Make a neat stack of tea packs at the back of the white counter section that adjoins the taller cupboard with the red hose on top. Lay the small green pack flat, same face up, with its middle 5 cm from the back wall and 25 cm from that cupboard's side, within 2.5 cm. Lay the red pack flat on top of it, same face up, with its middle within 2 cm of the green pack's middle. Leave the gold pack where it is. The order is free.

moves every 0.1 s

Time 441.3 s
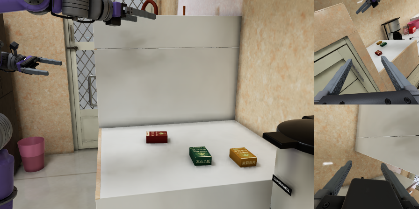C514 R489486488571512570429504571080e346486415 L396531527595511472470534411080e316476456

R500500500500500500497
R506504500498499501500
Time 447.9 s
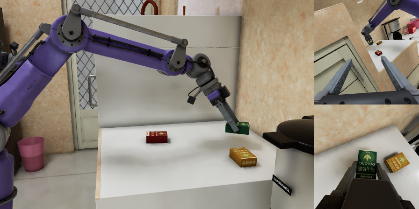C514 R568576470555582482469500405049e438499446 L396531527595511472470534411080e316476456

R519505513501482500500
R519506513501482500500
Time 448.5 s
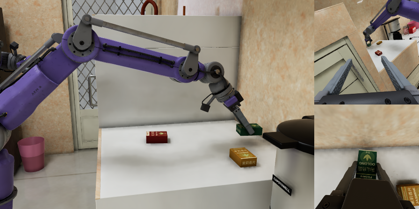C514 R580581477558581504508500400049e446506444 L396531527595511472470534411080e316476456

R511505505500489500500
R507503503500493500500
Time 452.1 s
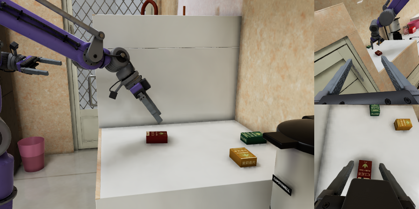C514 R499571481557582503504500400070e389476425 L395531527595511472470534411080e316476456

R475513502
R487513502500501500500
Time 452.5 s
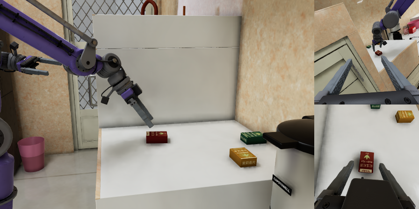C514 R494575482558582502503500400070e387476423 L396531527595511472470534411080e316476456

hold
hold
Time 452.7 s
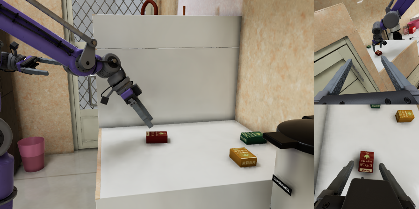C514 R494575481558582502503500400070e387476423 L396531527595511472470534411080e316476456

R502506500500500501497
R505514500500500501496
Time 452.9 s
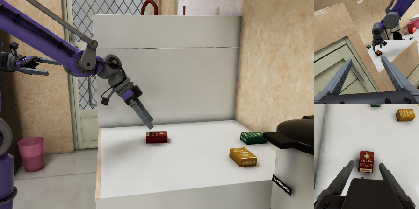C514 R494577481557582502503500400066e388476424 L395531527595511472470534411080e316476456

R507520500
R508523500500500500497
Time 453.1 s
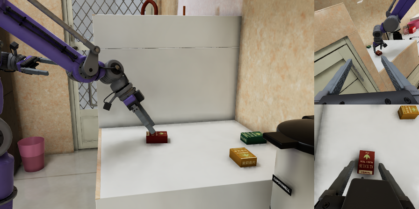C514 R496582481557582502503500400063e391476427 L396531527595511472470534411080e316476456

R508520501
R508516501500500500497
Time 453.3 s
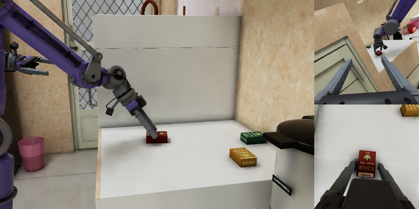C514 R498586482557582502503500400060e395477430 L396531527595511472470534411080e316476456

R506512500
R504508500500500500497
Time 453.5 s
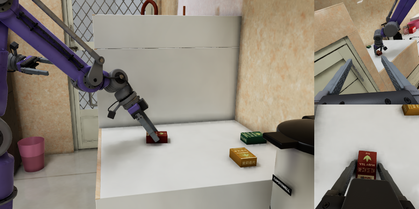C514 R499589482557582502503500400057e397478432 L396531527595511472470534411080e316476456

hold
R501501500500500501497
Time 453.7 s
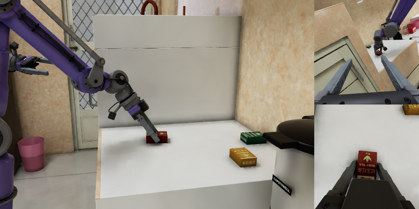C514 R499589482557582502503500400054e398478432 L396531527595511472470534411080e316476456

hold
R500500500500500500497
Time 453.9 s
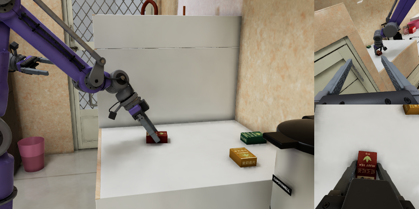C514 R500589482557582502503500400051e398478433 L396531527595511472470534411080e316476456

hold
R500500500500500500497
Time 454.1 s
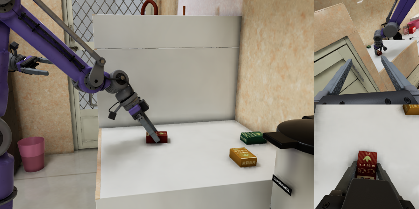C514 R499589482557582502503500400049e398478433 L396531527595511472470534411080e316476456

R500500500
hold
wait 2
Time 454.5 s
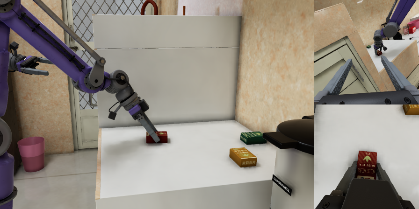C514 R499589482557582502503500400049e398478433 L396531527595511472470534411080e316476456

R502492500
R507484499
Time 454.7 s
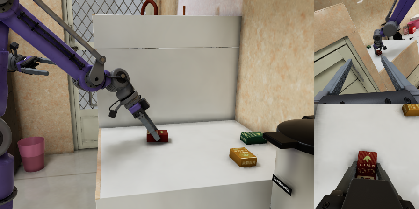C514 R500587482557582502503500400049e398478432 L396531527595511472470534411080e316476456

R517479498
R528477497500499500500
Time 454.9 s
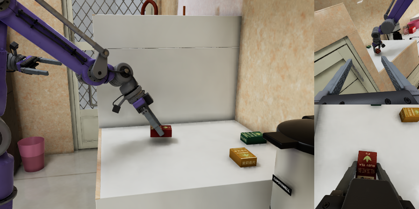C514 R505582481556583502504500400049e397477431 L395531527595511472470534411080e316476456

R540479497500498500500
R549483496500497499500
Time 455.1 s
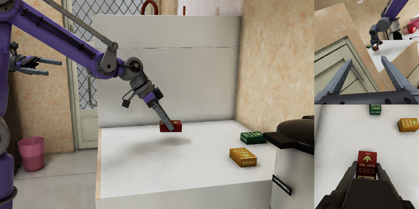C514 R514578480556583503505500400049e399478433 L395531527595511472470534411080e316476456

R553487496500497499500
R553490496500497499500
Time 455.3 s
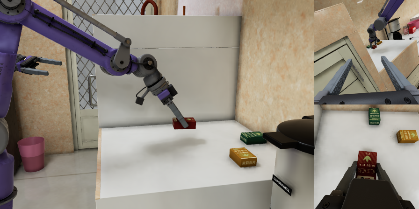C514 R526575479556582505508500400049e405480435 L396531527595511472470534411080e316476456

R553493496500497500500
R554494497500498500500
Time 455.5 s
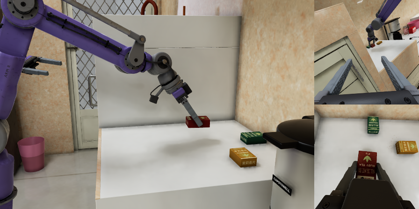C514 R538574479556583506510500400049e413482438 L396531527595511472470534411080e316476456

R554496497500498499500
R554498497500497499500
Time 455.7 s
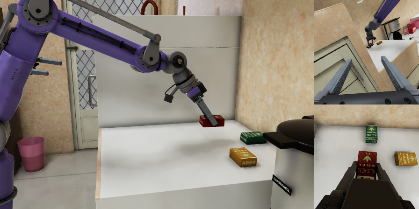C514 R550573478556582507512500401049e421486440 L396531527595511472470534411080e316476456

R554500498500497499500
R553502499500497499500
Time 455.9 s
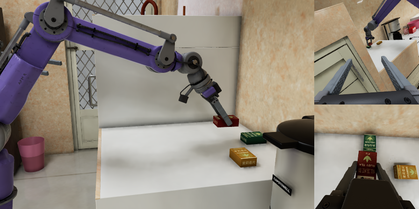C514 R562573478556582508514500401049e430491441 L396531527595511472470534411080e316476456

R548503500500498500500
R541504501500498500500
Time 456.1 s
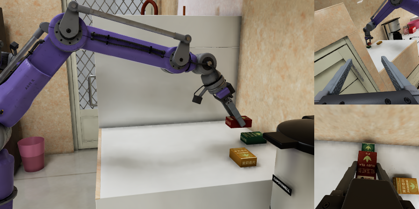C514 R573574478555583509516500401049e439498442 L396531527595511472470534411080e316476456

R530505501500498499500
R520504502
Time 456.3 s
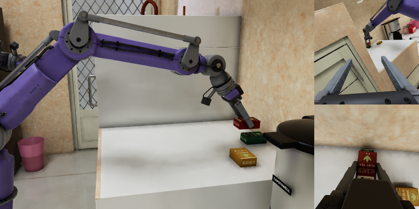C514 R579575478556583509517500401049e445504443 L396531527595511472470534411080e316476456

R510502501
hold
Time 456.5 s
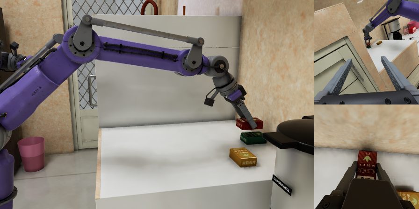C514 R580576478556582510517500401049e447506443 L396531527595511472470534411080e316476456

hold
hold
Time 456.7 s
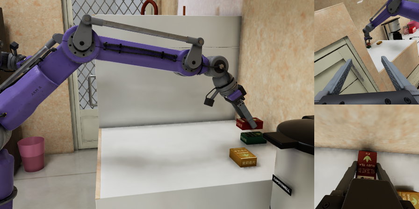C514 R580576478556582510517500401049e447506443 L396531527595511472470534411080e316476456

R505505502
R510510503
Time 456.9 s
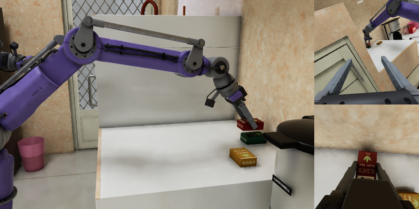C514 R582577479556582510517500401049e448507443 L395531527595511472470534411080e316476456

R510512502
R506512501501499500500
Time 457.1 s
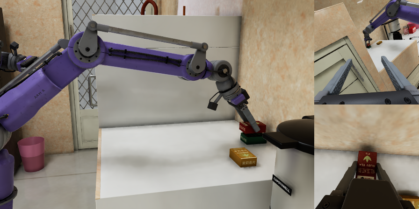C514 R584580479556582510517500401049e450510444 L396531527595511472470534411080e316476456

R503509500
R501506500500500500521
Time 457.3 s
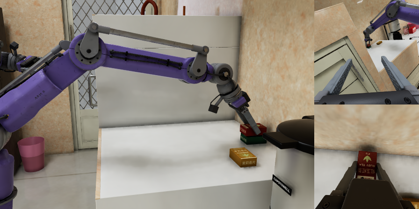C514 R584582479556582511518501402049e451511444 L396531527595511472470534411080e316476456

hold
hold
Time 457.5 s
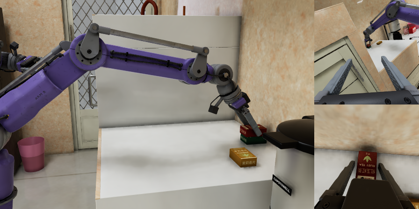C514 R584582479556582510518500402070e451511444 L396531527595511472470534411080e316476456

R500500500
hold
hold
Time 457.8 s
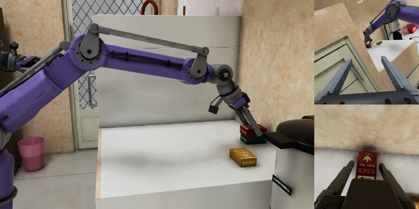C514 R584582479556582510518500402070e451511444 L396531527595511472470534411080e316476456

R496492499500500500510
R491483498
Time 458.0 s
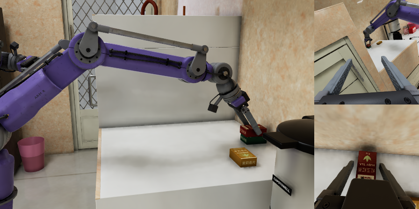C514 R583580479556582510518500402077e450510444 L396531527595511472470534411080e316476456

R483475497
R475471496
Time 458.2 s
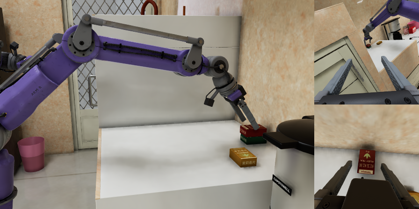C514 R579574478556582510518500402080e447506443 L396531527595511472470534411080e316476456

R468471494
R464473493
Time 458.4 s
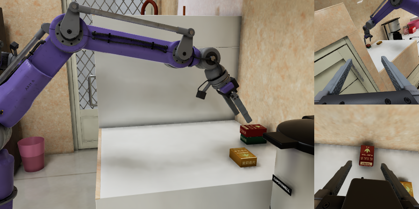C514 R571567477556582510518500402080e440499442 L396531527595511472470534411080e316476456

R464477494
R468482495
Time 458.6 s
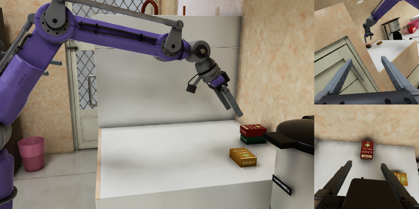C514 R563563475556582510518500402080e432492440 L396531527595511472470534411080e316476456

R476488496
R483493497
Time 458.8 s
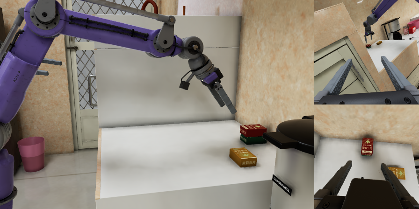C514 R559560474556582510518500402080e426488439 L396531527595511472470534411080e316476456

R491496498
hold
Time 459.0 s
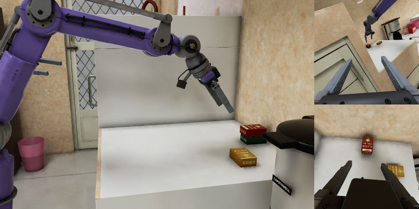C514 R557560474556582510518500402080e424487438 L396531527595511472470534411080e316476456

hold
hold
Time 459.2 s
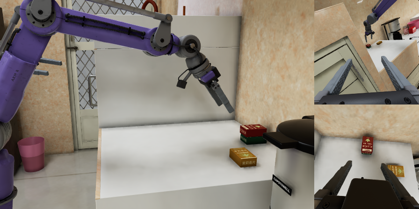C514 R557560474556582510518500402080e424487438 L396531527595511472470534411080e316476456

hold
hold
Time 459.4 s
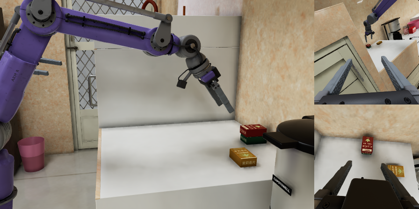C514 R557560474556582510518500402080e424487438 L396531527595511472470534411080e316476456

hold
hold
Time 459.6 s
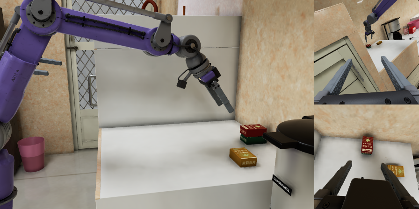C514 R557560474556582510518500402080e424487438 L396531527595511472470534411080e316476456

hold
hold
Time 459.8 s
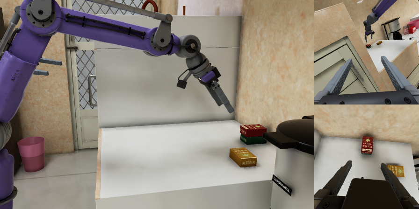C514 R557560474556582510518500402080e424487438 L396531527595511472470534411080e316476456

done
